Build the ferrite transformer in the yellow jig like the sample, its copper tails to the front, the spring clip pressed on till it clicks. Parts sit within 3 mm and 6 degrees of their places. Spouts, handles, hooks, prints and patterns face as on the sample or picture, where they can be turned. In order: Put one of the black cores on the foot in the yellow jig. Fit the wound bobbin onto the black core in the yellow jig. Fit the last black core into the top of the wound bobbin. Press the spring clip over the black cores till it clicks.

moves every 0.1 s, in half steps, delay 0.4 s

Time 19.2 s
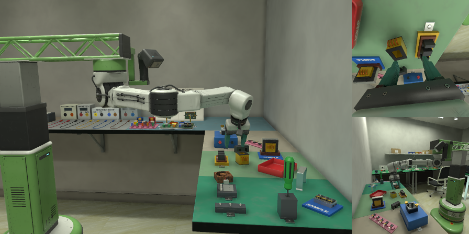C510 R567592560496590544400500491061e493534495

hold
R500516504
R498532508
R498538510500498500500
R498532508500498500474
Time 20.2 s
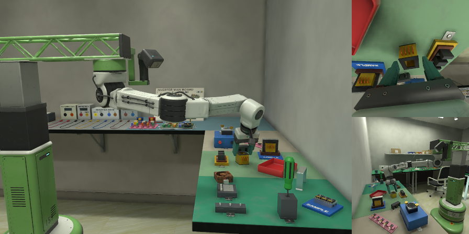C510 R574602560493590544401500484061e499541501

hold
hold
hold
R500482498500508500500
R500468498500516500500e490474484
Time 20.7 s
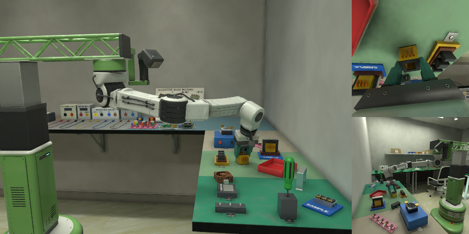C510 R574603561493590544401500484045e499541502

R500464500500526500500
R498472502500534500500
R496474502500538500500
R494476500500538500500
R492478502502538500500
R490480502502538500500e475474477
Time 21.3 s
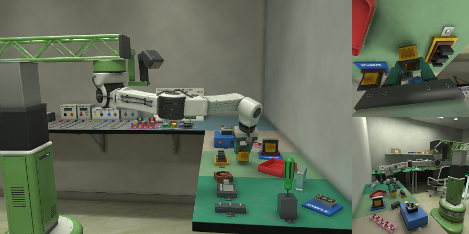C510 R574599560498590544400500495045e497538499

R488482502500538500500
R488482502500538500500
R486486502500538500500
R484488504500538500500
R482490502500540500500
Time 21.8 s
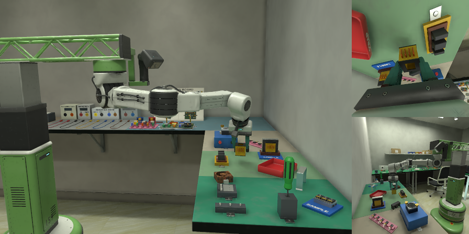C510 R572593561512589543404500527045e490532492

R480490503502540502500e484482488
R480492503502538502500e488484492
R480494503500538500500
R480496503500538500500
R480494503500540500500
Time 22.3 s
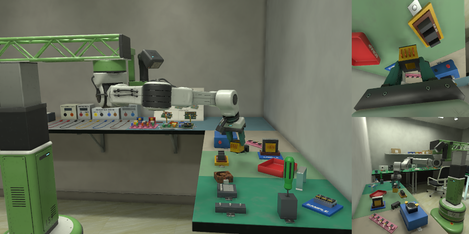C510 R568590562528590535421501562045e485527488

R480496503500540500500
R478496503500538500500
R478498503500538500500e506498506
R478498503500540500500
R478498503500540500500
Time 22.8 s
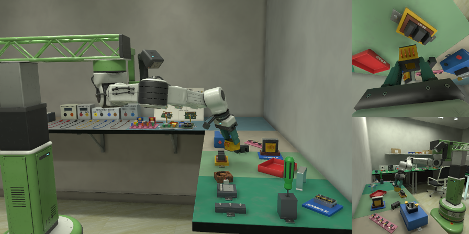C510 R563588562538590523448500585045e483525486

R478498503500538500500
R478500503500538500500
R478504503500536500500
R478510503500530500500
R482512502500520500500
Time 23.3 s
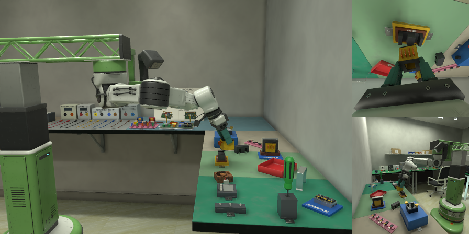C510 R557588563544590508482500598045e484526487

R488508502500510500500
Re502496500
hold
hold
hold
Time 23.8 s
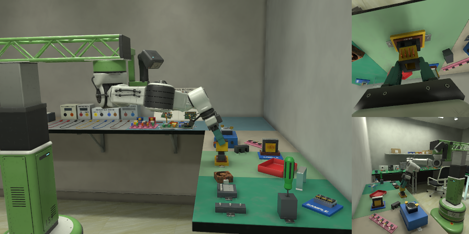C510 R552589564544589496509500600045e488529490

hold
R500506500
R502512500
R502516502502500502500
R500518500
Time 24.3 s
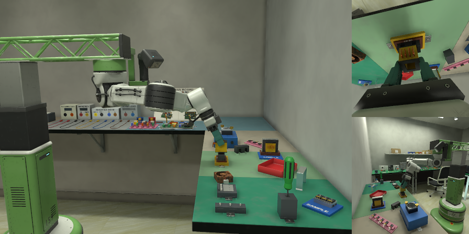C510 R551590564544589494512500599045e488529490

R500524500500500500500
R500526500
R500520500
R498512500
hold
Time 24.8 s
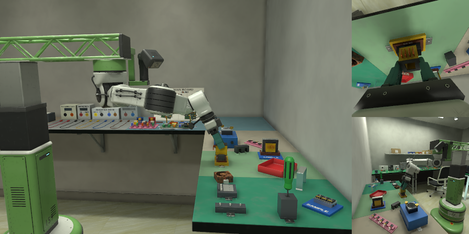C510 R552594564543590495512500599045e488532490

R500500500
hold
hold
R500500500500500500512
hold
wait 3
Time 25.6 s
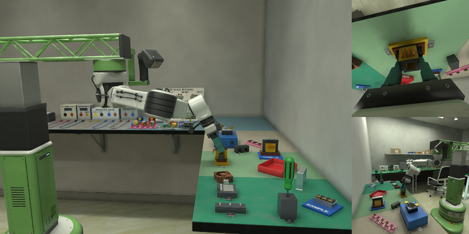C510 R552598564544590495512500599045e488535491

hold
R504476506
R510454514496496500528e516456512
R515456520488484502500
R517474522480474507500
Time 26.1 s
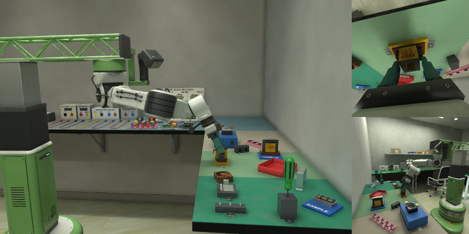C510 R552598564544590495512500599057e488535491

R519488522476470507500
R519492524476470507500
R517496524476470509500
R517498524476470509500
R519500522478470511500e531472545
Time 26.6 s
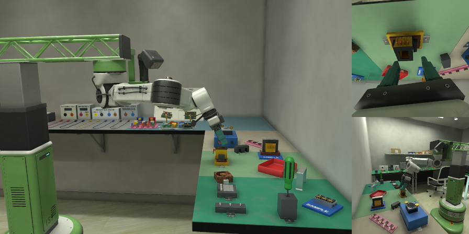C510 R555590568542590491498510599061e493526495

R519502522478470511500e529472545
R517502524478468511500
R517504524480468513500
R519502524480468515500
R519502524480470515500
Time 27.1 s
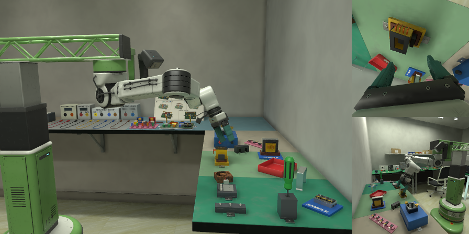C510 R560590574538591483470530591085e502518506

R517504524482470514500
R517504524484468514500
R517504524484468514500
R517504524484468514500e517490544
R519504524484468516500
